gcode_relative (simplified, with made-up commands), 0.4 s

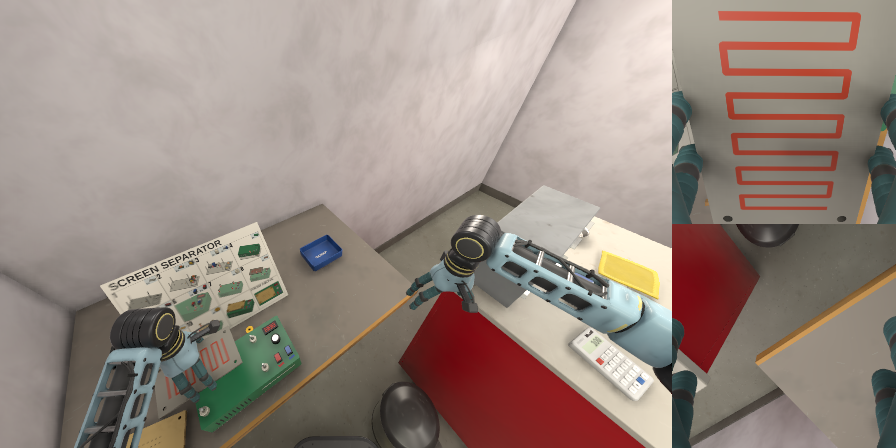R 418 -257 255, 0 0 -100, 0 100 0, 112, tips 19 -66 131, 19 66 131, -19 66 131, -19 -66 131. L 298 339 150, 0 1 -100, -80 -59 0, 107, tips 18 63 132, 19 -60 133, -19 -60 133, -19 63 132. Base. Head 0 43. Camera 136 0 776, 73 0 -68, 0 -100 0

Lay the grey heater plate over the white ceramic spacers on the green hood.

T2 G91 G1 X1.6 Y-27.1 Z-6.2 A0.0 B0.0 C0.0 S92.0
